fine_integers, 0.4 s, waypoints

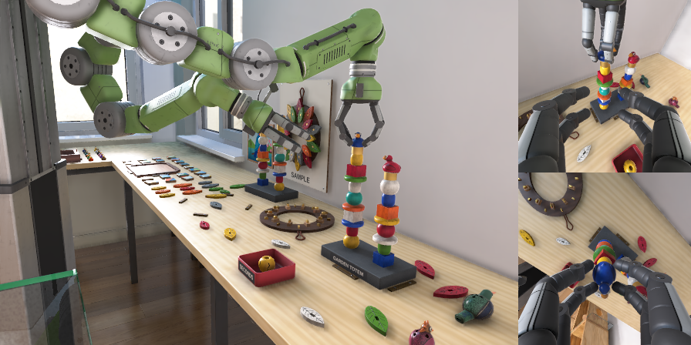R 662 17 1066, 0 0 -100, 90 -43 0, 28, tips 19 -22 146, 18 22 145, -18 18 145, -18 -18 145. L 523 36 1063, 86 -11 -50, -13 -99 0, 42, tips 18 29 146, 18 -29 147, -18 -29 146, -18 29 146. Base. Camera 325 -881 1191, 10 97 -22, 99 -11 1
66153,1655,106619,26512,16815,-25,2772,1903,-2206,14571,1842,2166,14533,-1842,1828,14487,-1842,-1773,14500,52293,3574,106347,26587,-1766,15373,4200,1842,2881,14628,1842,-2919,14676,-1842,-2915,14645,-1842,2930,14627,0,0,0

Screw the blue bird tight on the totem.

66135,1684,106618,25597,18178,-41,4057,1833,-2806,14640,1842,2766,14633,-1842,2850,14649,-1842,-2871,14679,52278,3602,106357,26587,-1768,15377,4228,1842,2883,14596,1842,-2952,14621,-1842,-2925,14639,-1842,2937,14621,11,15,1
